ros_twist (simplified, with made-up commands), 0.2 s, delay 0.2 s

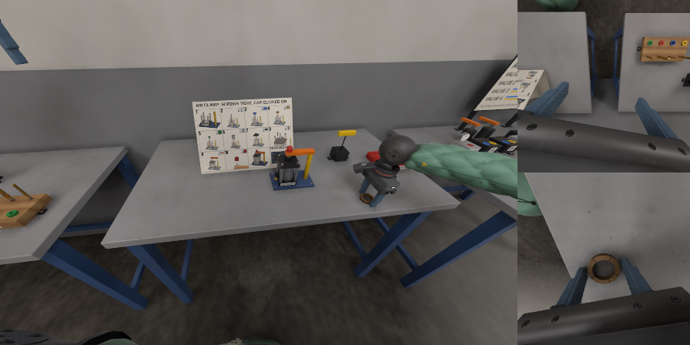R 615 -353 14, 0 0 -100, 97 22 0, 57. L 546 655 448, 0 0 -100, 0 100 0, 110. Base. Camera 142 10 503, 76 8 -65, 10 -99 0

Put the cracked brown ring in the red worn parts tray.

right_twist: {linear: {x: -0.001, y: 0.003, z: 0.018}, angular: {x: 0.02, y: -0.01, z: 0.00}}
right_gripper: {position: 0.039}
left_twist: {linear: {x: 0.000, y: 0.000, z: 0.000}, angular: {x: 0.00, y: 0.00, z: 0.00}}
left_gripper: {position: 0.110}
cmd_vel: {linear: {x: 0.000, y: 0.000}, angular: {z: 0.00}}
